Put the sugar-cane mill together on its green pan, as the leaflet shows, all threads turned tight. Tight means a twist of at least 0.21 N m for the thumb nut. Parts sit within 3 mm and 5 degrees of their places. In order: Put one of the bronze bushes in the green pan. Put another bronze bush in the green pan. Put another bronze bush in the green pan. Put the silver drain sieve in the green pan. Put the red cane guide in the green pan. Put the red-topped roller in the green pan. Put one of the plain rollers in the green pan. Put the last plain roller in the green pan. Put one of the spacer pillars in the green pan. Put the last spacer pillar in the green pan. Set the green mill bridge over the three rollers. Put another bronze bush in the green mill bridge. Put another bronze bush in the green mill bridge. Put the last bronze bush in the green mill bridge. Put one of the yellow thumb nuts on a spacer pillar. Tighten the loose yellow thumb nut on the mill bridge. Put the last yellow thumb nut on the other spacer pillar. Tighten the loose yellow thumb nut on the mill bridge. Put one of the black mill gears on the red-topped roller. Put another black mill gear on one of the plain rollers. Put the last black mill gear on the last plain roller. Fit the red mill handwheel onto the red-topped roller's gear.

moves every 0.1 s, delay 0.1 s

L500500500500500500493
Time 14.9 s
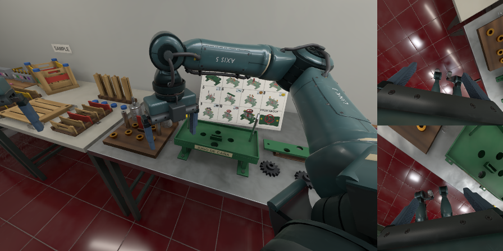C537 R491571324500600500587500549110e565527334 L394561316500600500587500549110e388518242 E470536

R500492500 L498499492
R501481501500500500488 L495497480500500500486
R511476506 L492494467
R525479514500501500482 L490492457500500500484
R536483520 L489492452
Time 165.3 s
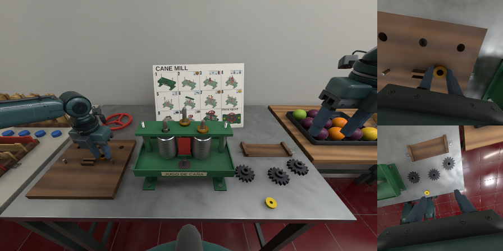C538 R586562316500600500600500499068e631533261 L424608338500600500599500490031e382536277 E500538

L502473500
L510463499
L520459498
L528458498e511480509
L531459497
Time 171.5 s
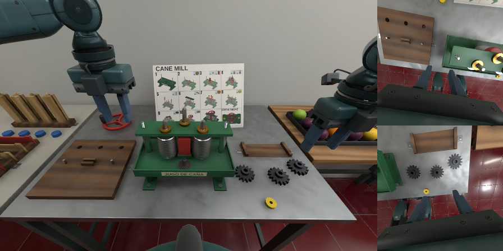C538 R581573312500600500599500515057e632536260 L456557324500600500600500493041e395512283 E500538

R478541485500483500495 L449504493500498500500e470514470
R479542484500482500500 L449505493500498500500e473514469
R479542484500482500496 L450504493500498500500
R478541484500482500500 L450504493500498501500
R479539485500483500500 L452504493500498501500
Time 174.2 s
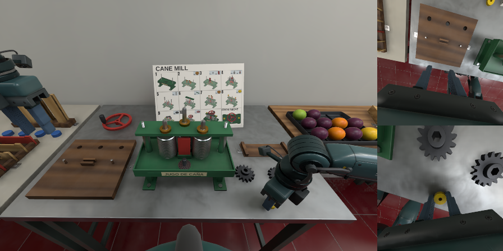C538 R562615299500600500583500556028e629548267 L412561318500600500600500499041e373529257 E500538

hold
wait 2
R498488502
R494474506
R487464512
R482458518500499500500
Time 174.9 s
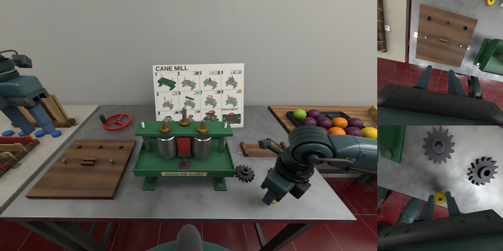C538 R560608301500600500583500556028e628546268 L412561318500600500600500499041e373529257 E500538

R480455520
R480455520500499500500
R480456520500499500500e480478524
R479456520500499500500e478476523
R479455520500499500500e477477521
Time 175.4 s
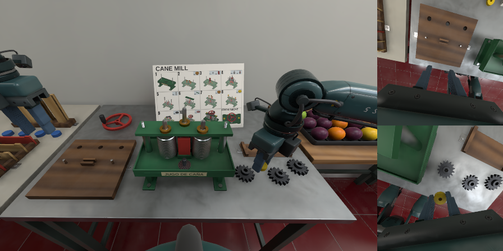C538 R548581313500600500582500557028e617534284 L412561318500600500600500499041e373529257 E500538

R480456520500499500500
R479458522500499500500
R476461524501499500500
R471474529501498500500
R467489532
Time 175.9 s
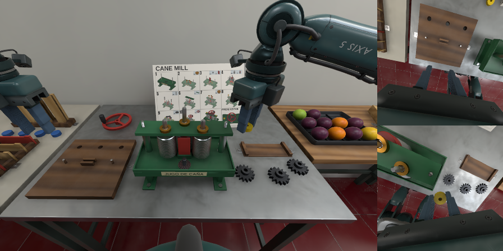C538 R535560326500600500580500559028e601524295 L412561318500600500600500499041e373529257 E500538

R472498528500499500500
R481501519
R491504510
R497506504
R500504501
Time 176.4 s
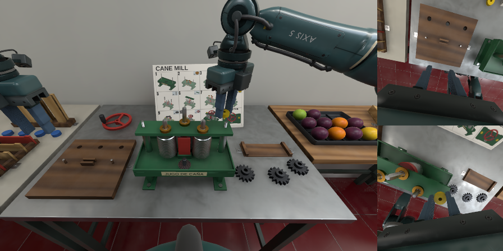C538 R526560335500600500580500560028e591523301 L412561318500600500600500499041e373529257 E500538

hold
hold
R500500500500499500500
hold
hold
hold
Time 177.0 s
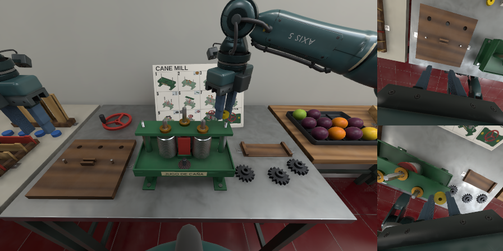C538 R526561335500600500579500561028e591524301 L412561318500600500600500499041e373529257 E500538

R504503495
R508505490e512499494
R506505492
R502505497
R500506500
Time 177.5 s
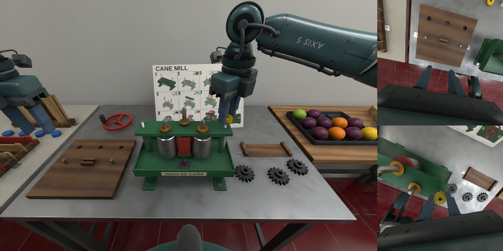C538 R528563332500600500579500561028e594524299 L412561318500600500600500499041e373529257 E500538

R500506501
hold
R500506501
R500506501
L500500501
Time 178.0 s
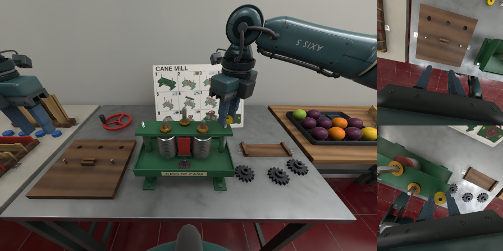C538 R528564332500600500579500561027e594525299 L412561318500600500600500499041e373529257 E500538

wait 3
R500499499
hold
hold
R500502500
R500504500
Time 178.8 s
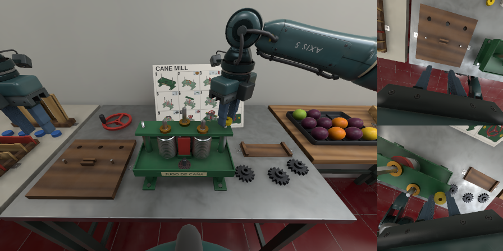C538 R528565332500600500579500561027e594525299 L412561318500600500600500499041e373529257 E500538

R500506499
R500506499500504500500
R500504499500523500500
R500502499499543500500
R500502499499553501500
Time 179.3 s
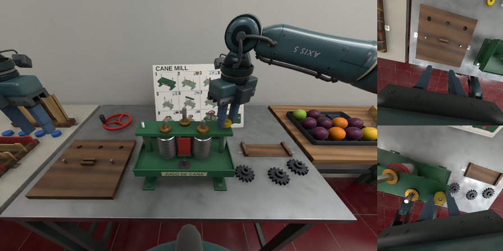C538 R528567332500600501591500541027e595525299 L412561318500600500600500499041e373529257 E500538

R499502499500555501500e501492497
R499502499500555501500
R499502499500555501500
R499502499500555501500
R498502499500555501500
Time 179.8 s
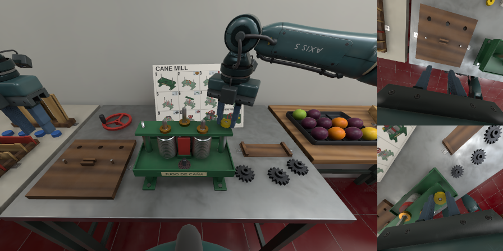C538 R528567332501600500583500444027e594522298 L411561318500600500600500499041e373529257 E500538

R498502499500556501500e500491497
R498502499500555501500
R498501499500555501500
R498501499501555501500
R498501500501555501500e499490496
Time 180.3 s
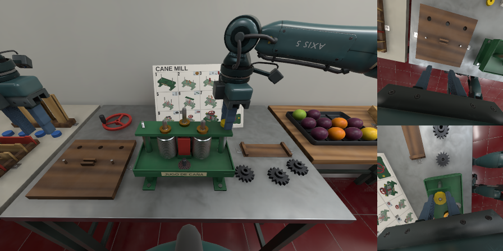C538 R528567332501600500485500401027e594517297 L411561318500600500600500499041e373529257 E500538

R498501500501556501500
R498501500501556501500
R498501500500555501500
R498501500500555501500e497489496
R498501500501555500500
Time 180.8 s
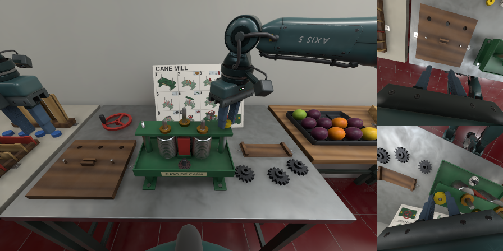C538 R528567332500600500412500452027e594513295 L411561318500600500600500499041e373529257 E500538

R498501501500555500500
R498501501500555501500
R499501501501556500500e496487495
R499501500500555500500
R499501500500555501500
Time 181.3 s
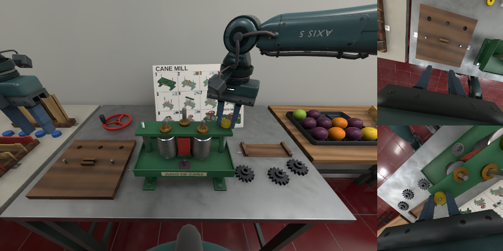C538 R528567332500600500419500559027e592506292 L412561318500600500600500499041e373529257 E500538

R499501500500555500500
R499501500500555500500e493486493
R499501500500551500500
R499501500500532500500
hold
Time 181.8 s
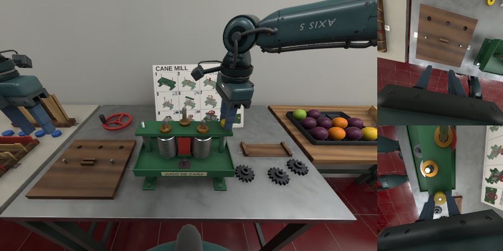C538 R528567332500600500493500600027e589501290 L411561318500600500600500499041e373529257 E500538

hold
hold
R500501499500500500510
hold
hold
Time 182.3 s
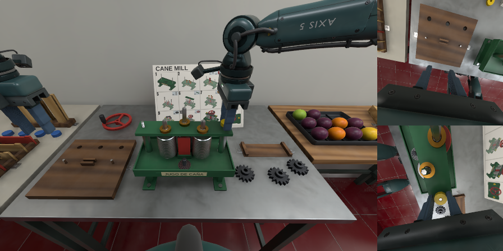C538 R528567332500600500497500600037e589500289 L412561318500600500600500499041e373529257 E500538

hold
R500500501500487500500
R500500500500466500500
R500500500500451500500
R500500500500447500500
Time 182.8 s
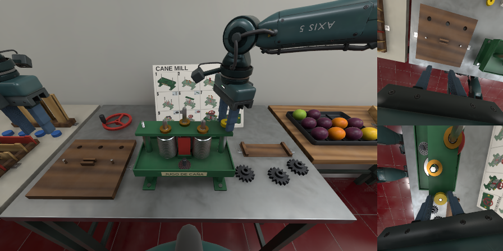C538 R528567332500600500465500593037e590502290 L412561318500600500600500499041e373529257 E500538

R500500500500446500500
R500500500500446500500e504510504
R500500500500446500500
R500500500500446500500
R500500501500446500500
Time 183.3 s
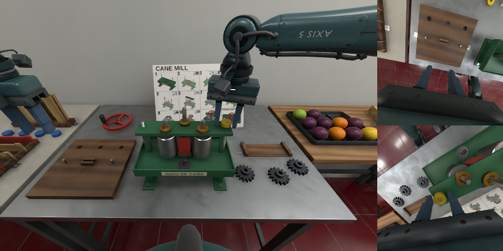C538 R528567332500600500400500509037e593509294 L411561318500600500600500499041e373529257 E500538

R500500500500446500500e503508503
R500500500500446500500
R500500500500446500500
R500500501500446500500
R500500500500446500500
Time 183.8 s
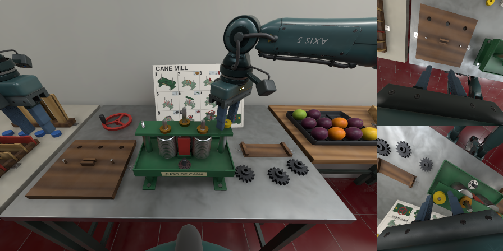C538 R528567332500600500432500427037e594514295 L412561318500600500600500499041e373529257 E500538

R500500500500446500500e502507502
R500500500500446500500
R500500500500446500500
R500501500500446500500
R500500500500446500500e501506502
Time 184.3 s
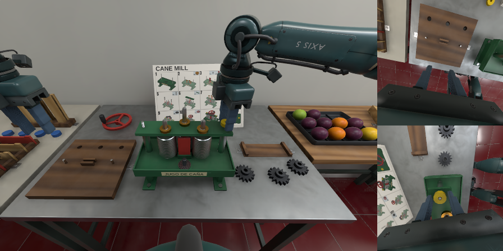C538 R528567332500600500535500406037e595520297 L411561318500600500600500499041e373529257 E500538

R500500500500446500500
R500500500500446500500
R500501500500446500500
R500500500500446500500e499505502
R500500500500446499500
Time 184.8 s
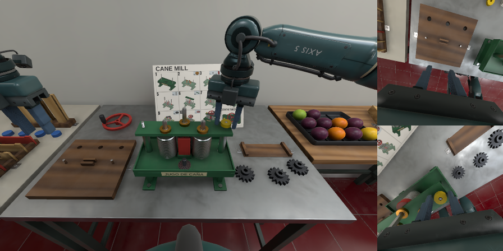C538 R528567332500600500596500471037e595523298 L411561318500600500600500499041e373529257 E500538

R500500500501446499500
R500500500500446500500
R500500500500458500500
R500500500500480500500
hold
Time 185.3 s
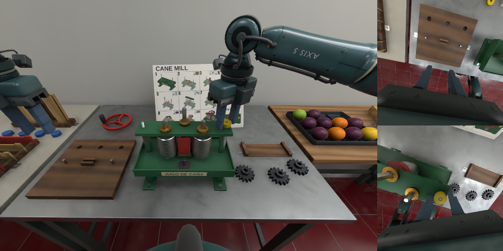C538 R528567332500600500583500556037e595527300 L411561318500600500600500499041e373529257 E500538

hold
R500500500500500500485
hold
hold
hold
R499500500500504500500
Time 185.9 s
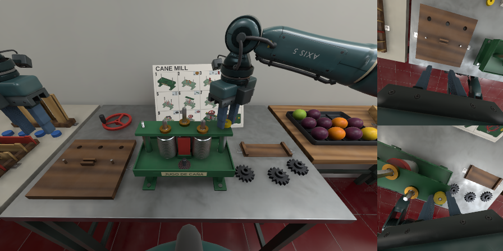C538 R528567332500600500583500556029e595527300 L411561318500600500600500499041e373529257 E500538

R499500500500523500492e500493498
R499500500500544500500
R499500500500554500500
R499500499500556501500
R499500499500556501500
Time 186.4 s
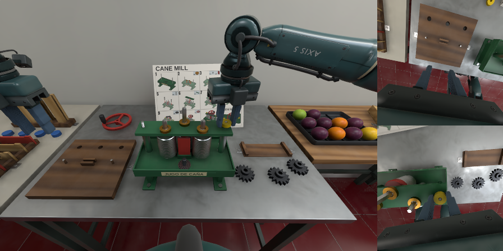C538 R528567332500600500600500495029e595524299 L411561318500600500600500499041e373529257 E500538

R499500499500556501500e500491497
R499500500500556501500
R499500500500556501500
R499500500500556501500
R499500499500556501500e499490497
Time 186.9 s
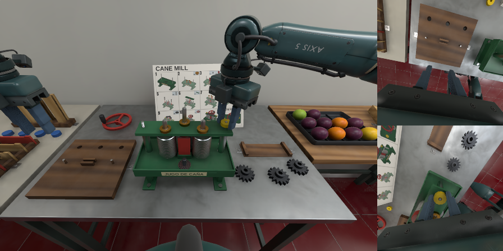C538 R528567332500600500554500416029e595520298 L411561318500600500600500499041e373529257 E500538

R499500500500556500500
R499500500500556500500
R499500500500556501500
R499500500500555501500e499490496
R499500500500555500500
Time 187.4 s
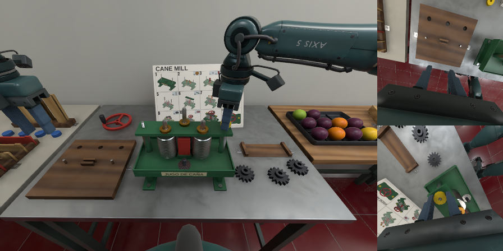C538 R528567332500600500445500416029e594515296 L411561318500600500600500499041e373529257 E500538

R499500500500556500500
R499500500500556500500
R499499500500556500500e497488495
R499499500500556501500
R499499500500556500500
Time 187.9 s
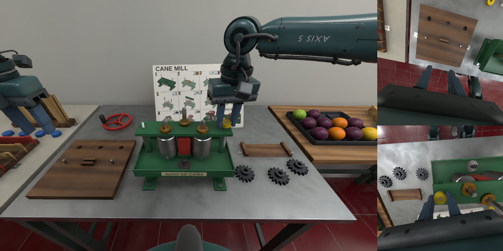C538 R528567332500600500400500494029e593510294 L411561318500600500600500499041e373529257 E500538

R499499500500556500500
R499499500500556501500e495487494
R499499499500555500500
R499499499500555500500
R499499499500556500500
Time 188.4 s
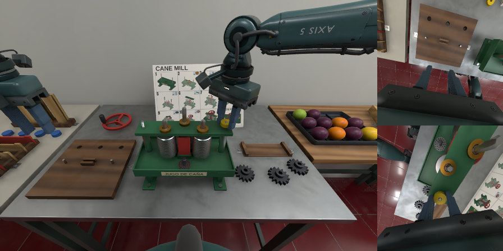C538 R528567332500600500445500584029e591504291 L411561318500600500600500499041e373529257 E500538

R498499499500552500500
R499499499500533500500
hold
hold
hold
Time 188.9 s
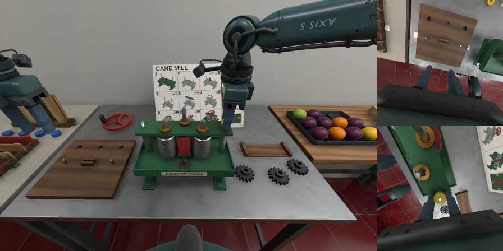C538 R528567332500600500513500599029e589500289 L411561318500600500600500499041e373529257 E500538

R499499499500500501510
R499499499500500501508
R499499500500499500500
hold
R500501500500487500500
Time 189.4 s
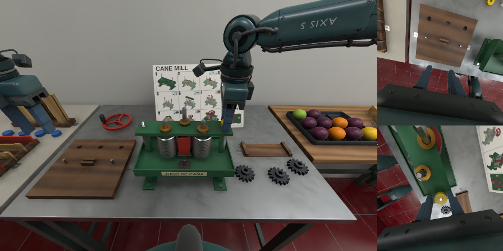C538 R528567332500600500513500599037e589500289 L412561318500600500600500499041e373529257 E500538

R501501500500465500500
R501500500500450500500e505509505
R500500500501445500500
R500500500501444500500
R500500500500444500500
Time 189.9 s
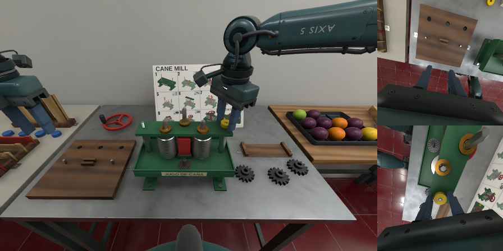C538 R528567332500600500441500581037e591504291 L411561318500600500600500499041e373529257 E500538

R500500500500445499500
R500500500500445500500
R500500500500444500500e503509503
R500500500500444500500
R500500500501444500500
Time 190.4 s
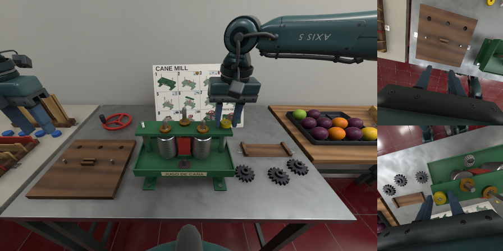C538 R527567332500600500402500480037e593511294 L411561318500600500600500499041e373529257 E500538

R501500500500444500500
R500500500500445500500
R500500500500445500500e501507503
R500500500501444500500
R500500500500444500500
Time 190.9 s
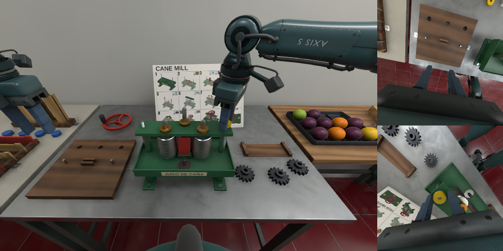C538 R528567332500600500458500409037e594516296 L412561318500600500600500499041e373529257 E500538

R500500500500444499500
R500500500500444499500e500507503
R500500500500444500500
R500501500500444500500
R500501500500445500500
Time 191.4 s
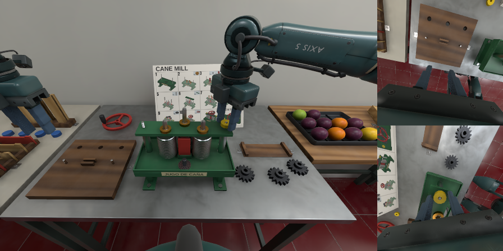C538 R528567332500600500566500425037e595522298 L411561318500600500600500499041e373529257 E500538

R500500500500445500500e499505502
R500500500500444500500
R500499500500444500500
R500500500500444499500
R500500501500444499500e499505502
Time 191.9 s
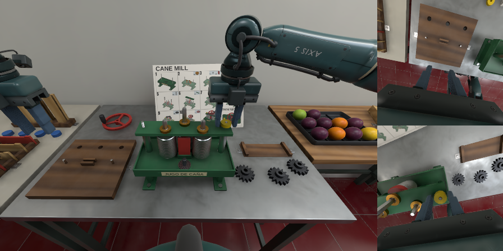C538 R528567332500600500598500520037e595526299 L411561318500600500600500499041e373529257 E500538

R500500500500457500500
R500500500500479500500
hold
hold
R500500500500501500485
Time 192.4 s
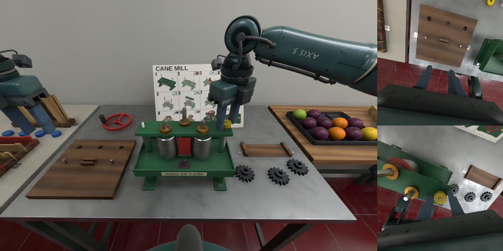C538 R528567332500600500583500556037e595527300 L412561318500600500600500499041e373529257 E500538

hold
hold
hold
R499500499500504500500
R499500499500523500492
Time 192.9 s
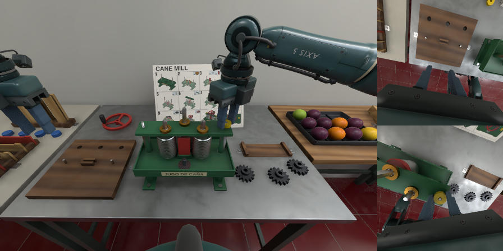C538 R528567332500600500584500554029e594526300 L411561318500600500600500499041e373529257 E500538

R499500499500543500500
R499500499500554501500e501492497
R499500499500556501500
R499500499500556500500
R499500499500556501500
